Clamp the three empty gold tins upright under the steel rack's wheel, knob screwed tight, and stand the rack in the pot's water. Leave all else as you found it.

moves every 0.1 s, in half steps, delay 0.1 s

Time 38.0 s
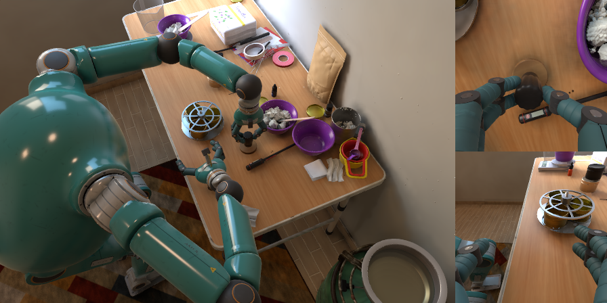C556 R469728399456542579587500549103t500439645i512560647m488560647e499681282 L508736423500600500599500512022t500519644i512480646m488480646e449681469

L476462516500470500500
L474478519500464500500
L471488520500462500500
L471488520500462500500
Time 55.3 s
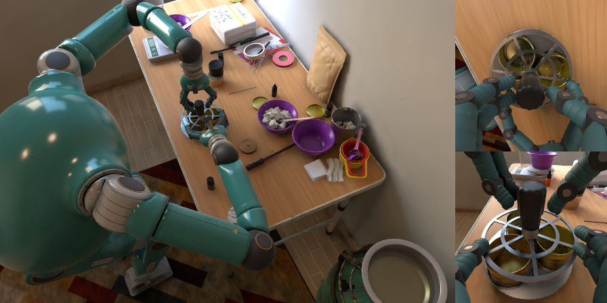C556 R472737440466537587591490540104t500439646i512560647m488560647e510707317 L468727448501600500596499528036t500527646i512474647m488474647e419674504

L501500502500390500500
L499500503500390500500
L498502501500398500500e500496500
L500502500500434500500
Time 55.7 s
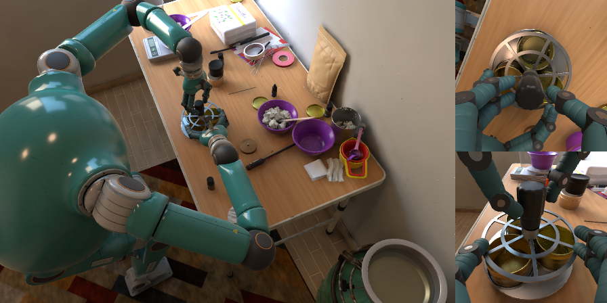C556 R472737440466537587591491540104t500439646i512560647m488560646e510707317 L468727449500600500546500589036t500527646i512474647m488474647e419675504

hold
L501500502
hold
hold
Rt500500499
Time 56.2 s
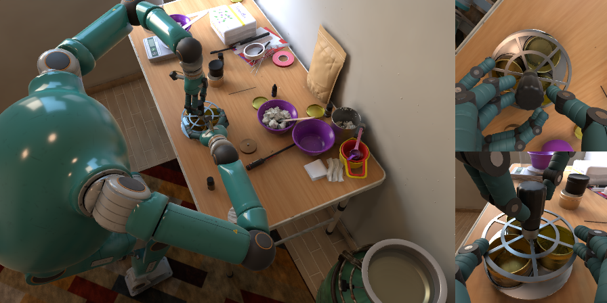C556 R472737440466537587591491540104t500439646i512560647m488560646e510707317 L468727449500600500537500593036t500527646i512474647m488474647e419674504

Rm500499501 Lt500495500i500505500m500506500
hold
Lt500495500i500505500m500506500
Lt500495500i500505500m500505500
Lt500496499i500503499m500504499
Lt500489496i500508497m500510497
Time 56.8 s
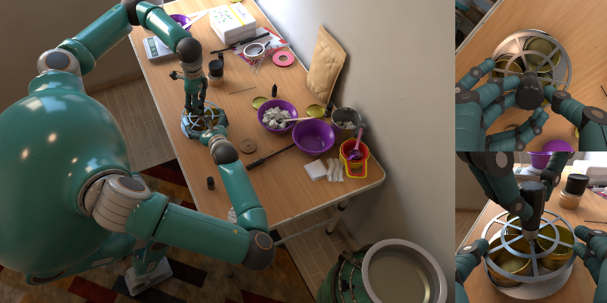C556 R472737440466537587591490540104t500439645i512560647m488560647e510707317 L468727449500600500537500593023t500520645i512480646m488480647e419674504

Lt500482492i500513495m500515494
Rt500500501 Lt500484493i500512496
L500500500500524500500t500484494i500512496
L502500499500568500500
L502500499501600502500t500484494i500512496m500514495
L502500499500610500500
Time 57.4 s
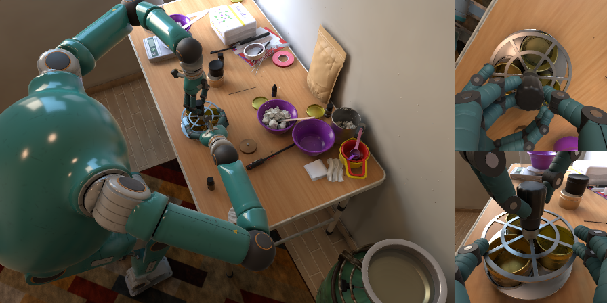C556 R472737440466537587591490540104t500439646i512560647m488560647e510707317 L468727449500600500565500576022t500520645i512481646m488480647e419675504

L501500497500610500500e500496500
Rm500500499 L499500498500610500500
L499500498500612500500
L499500498500610500500
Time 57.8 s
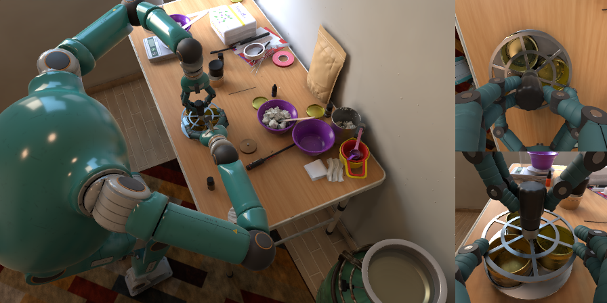C556 R472737440466537587591490540104t500439646i512560647m488560646e510707317 L468727448501600500600499503022t500520645i512481646m488480647e419675504

L499500498501610502500
L499500498501610502500
Rm500500501 L500500500498610501500t500482493i500513496m500516495e498494501
L498500501498612501500t500480492i500515495m500517494
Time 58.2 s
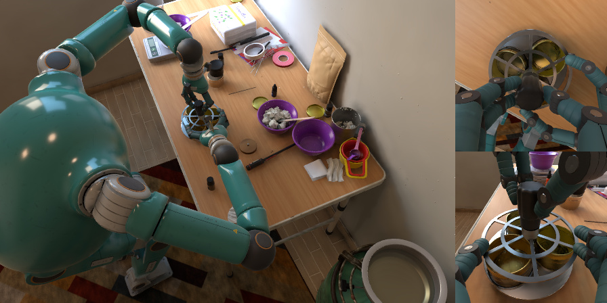C556 R472737440466537587591491540104t500439646i512560647m488560646e510707317 L468727448500600500570500428022t500520645i512481646m488480647e419675504

L498500501500612500500t500484494i500512496m500514495
L498500501500610500500
L498500501500610500500i500511496
Rm500499500 L498500501500612500500t500485494i500511497m500513496
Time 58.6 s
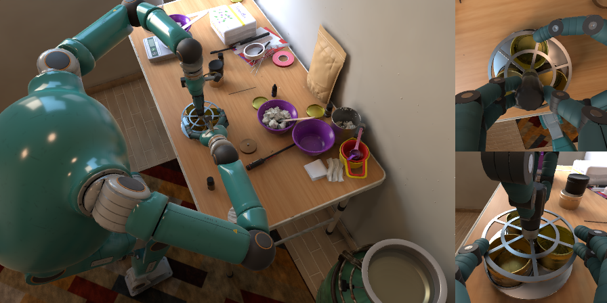C556 R472737440466537587591491540104t500439646i512560647m488560647e510707317 L468727448500600499494500400022t500520645i512481646m488481647e419675504

Rt500500499 L498500501500610500500t500484493m500514495
L498500501501610502500t500485495m500513496e502494499
L499500503501612502500
L499500503498610501500t500484494i500512496m500514495
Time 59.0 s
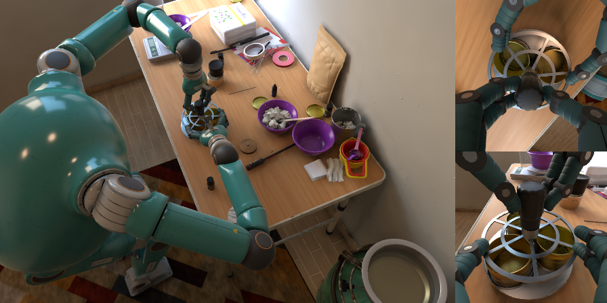C556 R472738440466537587591490540104t500439645i512560647m488560647e510707317 L467727448500600500422500437022t500520645i512481646m488480647e419675504

L499500503498610501500t500485494i500511496m500513495
Rt500500501 L501500502500610500500t500486495i500510497m500513496
L501500502501610502500t500484494i500512496m500514495e502496499
L501500502501610502500t500486495i500510497m500513496
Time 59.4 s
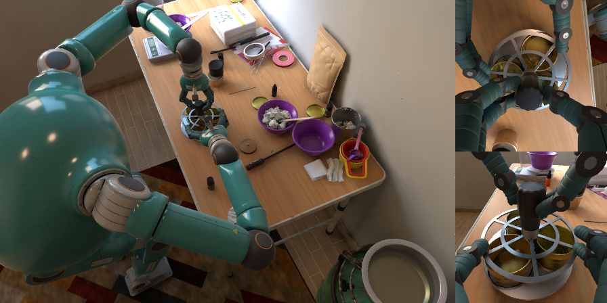C556 R472737440466537587591490540104t500439645i512560647m488560647e510707317 L467727448500600500401500515022t500520645i512481646m488480647e419675504

L501500502500586500500t500487495m500512496
L501500502500544500500
hold
hold
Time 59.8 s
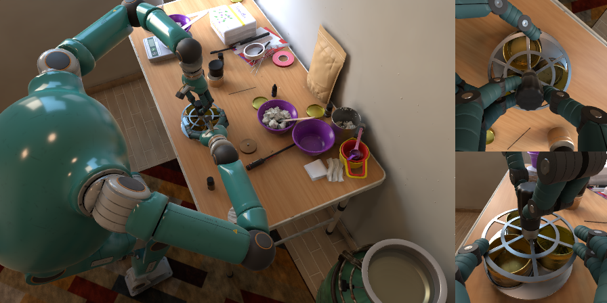C556 R472737440466537587591490540104t500439646i512560647m488560647e510707317 L467727449500600500420500561022t500520645i512481646m488480647e419675504

Lt500490497i500507498m500509497
Lt500497499i500502499m500503499
Lt500501500i500499500m500499500
Lt500502500i500498500m500498500
Lt500503500i500497500m500497500
Lt500504500i500496500m500496500
Lt500504500i500495500m500496500
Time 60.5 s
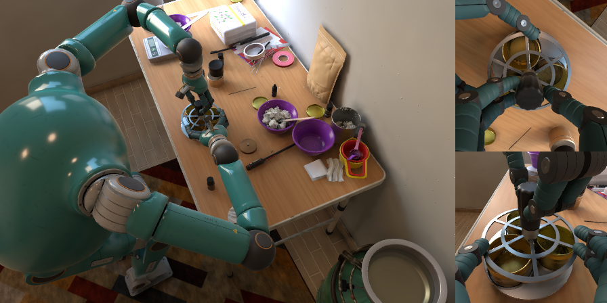C556 R472737440466537587591490540104t500439646i512560647m488560647e510707317 L467727449500600501420499560030t500524646i512477647m488476647e419675504

Lt500503500i500497500
hold
hold
Rt500499500 L500500500500492500500
L500500500500454500500
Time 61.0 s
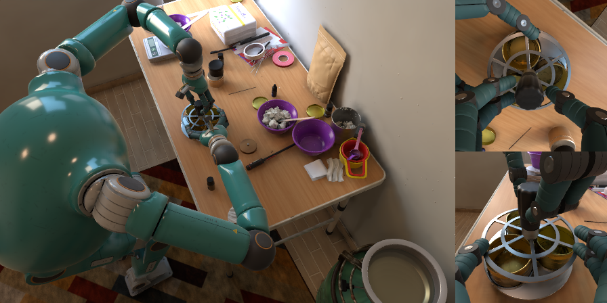C556 R472737440466537587591490540104t500439646i512560647m488560647e510707317 L467727449500600501420499560036t500527646i512474647m488474647e419675504

L499500498500412500500
L501502497500394500500e502496499
L502502499500390500500
L500500500499388498500
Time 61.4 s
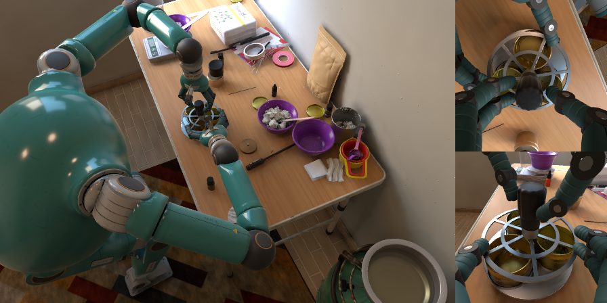C556 R472737440466536587591490540104t500439646i512560647m488560647e510707317 L467727448499600500400499500036t500527646i512474647m488474647e419675504

L500500500500390500500
L502500499500390500500
L502500499502390499500e502496499
L502500499502388499500
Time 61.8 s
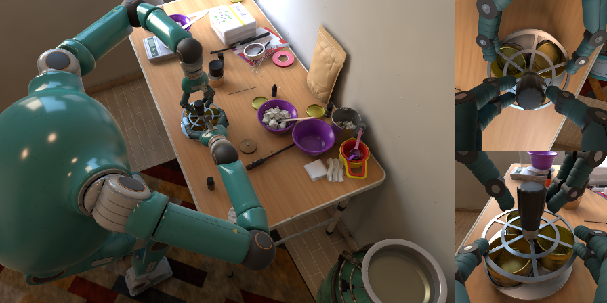C556 R472737440466536587591490540104t500439646i512560647m488560647e510707317 L468727448500600499433499426036t500527646i512474647m488474647e419675504

L502500499500388500500
L502502499500390500500
L502502499500390500500e500496500
L503500501499390498500
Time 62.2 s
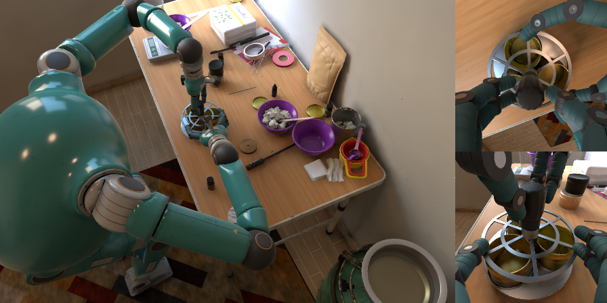C556 R472737440466537587591490540104t500439646i512560647m488560647e510707317 L468728448500600500509500400036t500527646i512474647m488474647e419675504

Rm500500501 L501500502501390497500
L501502502500390500500
L503500501500388500500
Rt500500499m500499500 L503500501500390500500e500494500
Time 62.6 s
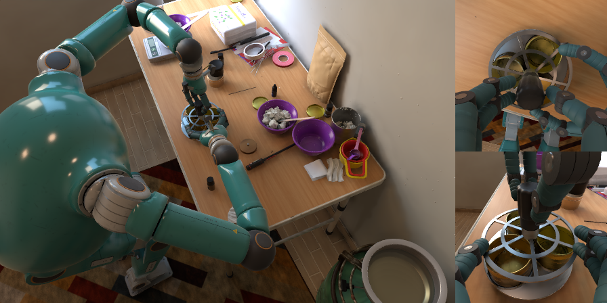C556 R472737440466537587591490540104t500439646i512560647m488560647e510707317 L468728448501600500580499440036t500527646i512474647m488474647e419676504

L500500500500390500500
L501500502500390500500
L501502502500390500500
Rt500500501 L501500502500390500500
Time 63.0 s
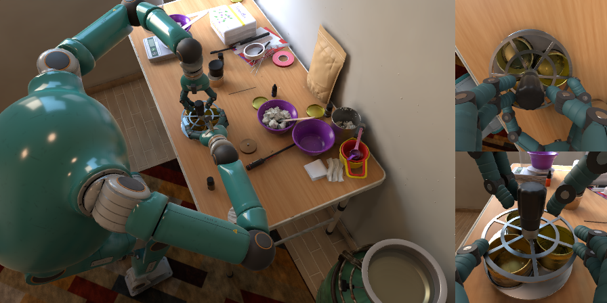C556 R472738440466537587591490540104t500439645i512560647m488560647e510707317 L468727448501600500598499519036t500527646i512474647m488474647e419675504

L499500503500388500500e500496500
L498500501500390500500
L500500500500398500500
L500502500500436500500
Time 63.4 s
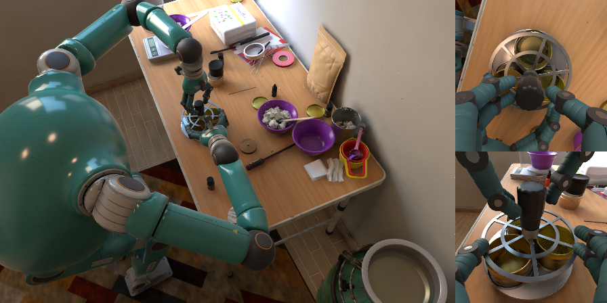C556 R472737440466536587591490540104t500439645i512560647m488560647e510707317 L468727449500600500553499585036t500527646i512474647m488474647e419675504

L501502502500476500500
hold
Rm500499500
L500500500t500496500i500504500m500505500
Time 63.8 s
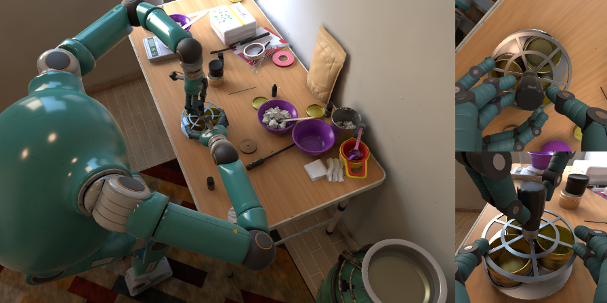C556 R472737440466537587591490540104t500439646i512560647m488560647e510707317 L468728449500600500535500594036t500527646i512474647m488474647e419675504

Lt500495500i500505500m500506500
Lt500495500i500505500m500506500
Lt500495500i500505500m500506500
Lt500498500i500505500m500502499
Lt500490497i500507498m500509497
Lt500480491i500514494m500517493
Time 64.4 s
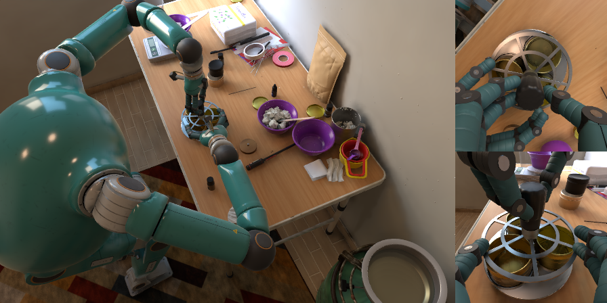C556 R472737440466537587591490540104t500439646i512560647m488560647e510707317 L468728449500600500536500593023t500520645i512481646m488480647e419675504

Lt500476489i500517493m500519493
L500500500500508500500t500479490i500515494m500518493
L502500499500546500500t500479490i500516494m500518493
L502500499500588500500t500479491
Rm500500499 L502498499500608500500e500494500
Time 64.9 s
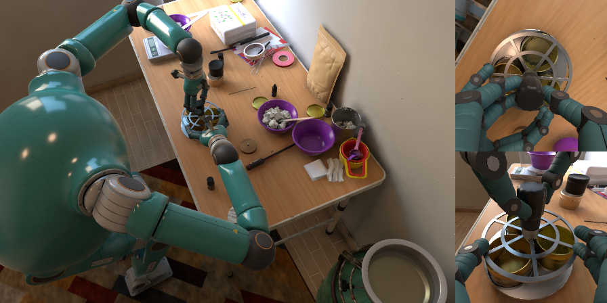C556 R472737440466537587591490540104t500439646i512560647m488560647e510707317 L468728449500600500565500576022t500520645i512481646m488481646e419676504

L502498499500610500500
L502500499500610500500
L499500498500610500500
Rm500499501 L499500498500610500500
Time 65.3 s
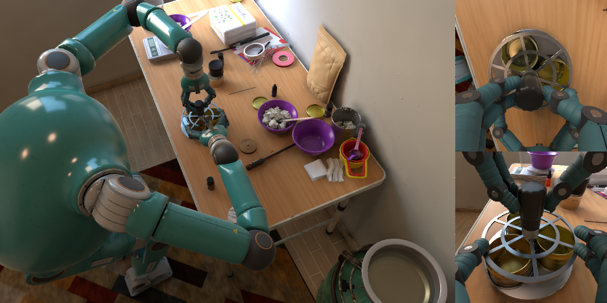C556 R472738440466537587591491540104t500439646i512560647m488560646e510707317 L468728448501600500600499504022t500520645i512481646m488481646e419675504

L499500498500612500500e500496500
L499500498500612500500
L499500498500612500500
L498500501501610502500
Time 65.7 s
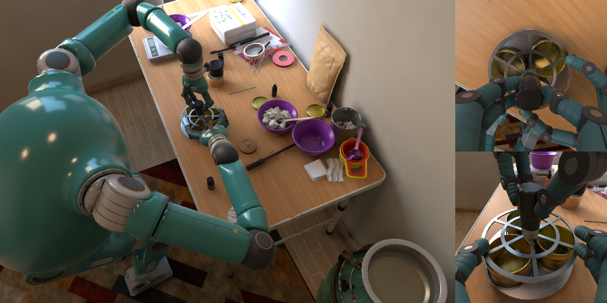C556 R472737440466537587591490540104t500439646i512560647m488560646e510707317 L468728448501600500570499429022t500520645i512481646m488481646e419675504

L498500501501610502500
L498500501498610501500e498496501
L498500501498610501500
L498500501500612500500
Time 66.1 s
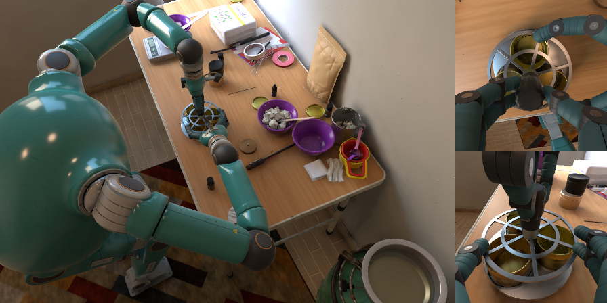C556 R472737440466537587591490540104t500439646i512560647m488560646e510707317 L468728448500600499495499400022t500520645i512481646m488481646e419675504

Rm500499501 L498500501500612500500
L499500503500612500500
L499500503500610500500
L499500503500610500500e500494500
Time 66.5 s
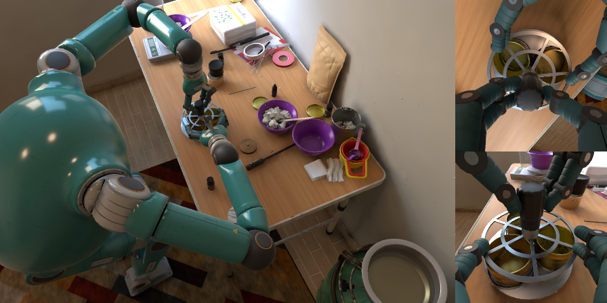C556 R472737440466536587591490540104t500439646i512560647m488560647e510707317 L467728448500600500422500437022t500520645i512481646m488481646e419676504

L499500503501610502500
Rm500499500 L501500502501610502500
Rt500499500 L501500502498610501500
L501500502498612501500
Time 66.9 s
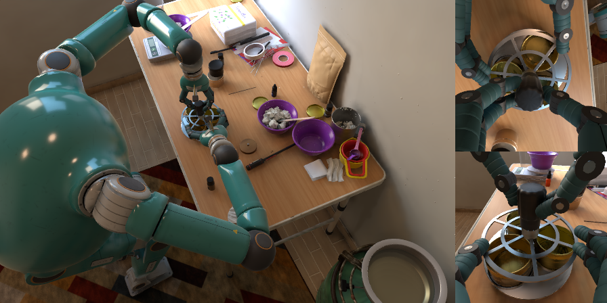C556 R472737440466536587591490540104t500439646i512560647m488560647e510707317 L467728448500600500401500514022t500520645i512481646m488481646e419676504

L501500502500604500500
L501500502500566500500
hold
hold
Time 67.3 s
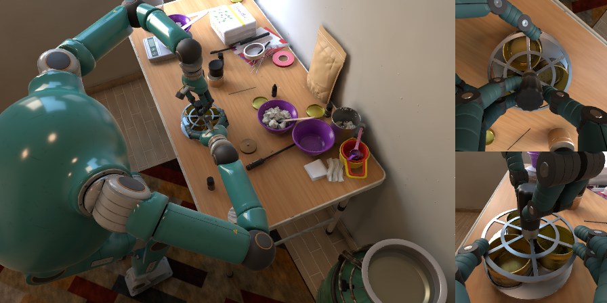C556 R472737440466537587591490540104t500439646i512560647m488560647e510707317 L467728449500600500420500560022t500520645i512481646m488481646e418676504

hold
Lt500489496i500508497m500509497
Lt500501500i500501500m500501500
Lt500502500i500499500m500499500
Rm500499500 Lt500502500i500497500m500498500
Rt500500499 Lt500503500i500496500m500496500
Lt500504500i500495500m500495500
hold
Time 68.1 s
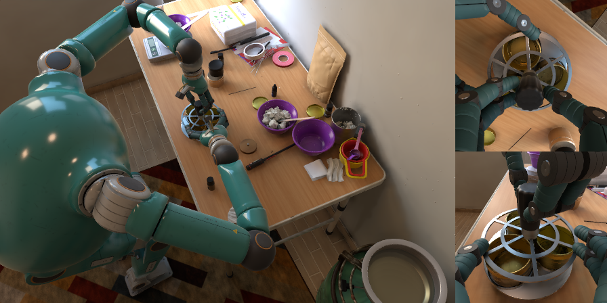C556 R472737440466537587591490540104t500439645i512560647m488560647e510707317 L467728449500600500420500560031t500524645i512476646m488476647e418676504

Lm500498500
Lt500501500
Rt500500501 Lt500501500
L502500499500476500500e500492500
Rm500500499 L500500500500432500500
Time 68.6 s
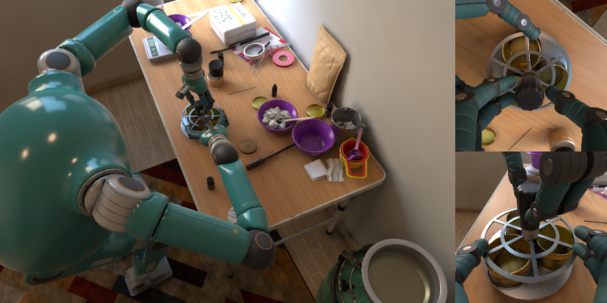C556 R472737440466537587591490540104t500439645i512560647m488560647e510707317 L467728449500600500416500554035t500527645i512474646m488474647e419676504

L500500500500402500500
L499500498500392500500
L501500497500390500500
Rm500499501 L501500497500390500500e502496499
